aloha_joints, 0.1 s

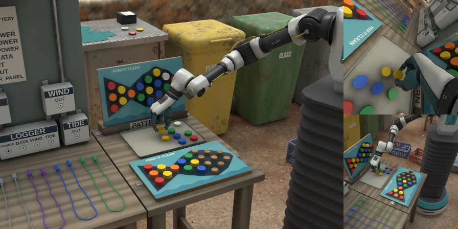R joints -12 60 87 41 -42 31, 397 -603 42, 0 -1 -100, 91 -40 0, 13, tips 15 26 124, 15 66 125, 7 44 71, -10 40 63, -21 40 57. Torso joints 405. Base. Camera 1484 490 850, -65 -62 -44, -69 72 1
[-0.214, 1.048, 1.511, 0.718, -0.731, 0.546, 0.14, 0.015, 0.026, 0.124, 0.015, 0.066, 0.125, 0.007, 0.044, 0.071, -0.010, 0.040, 0.063, -0.021, 0.040, 0.057, 0.405, 0.000, 0.000, 0.000]

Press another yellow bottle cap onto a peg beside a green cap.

[-0.278, 1.072, 1.658, 0.632, -0.780, 0.692, 0.00, 0.017, 0.045, 0.119, 0.019, 0.047, 0.119, 0.007, 0.044, 0.068, -0.010, 0.040, 0.061, -0.021, 0.040, 0.056, 0.405, 0.000, 0.000, 0.000]
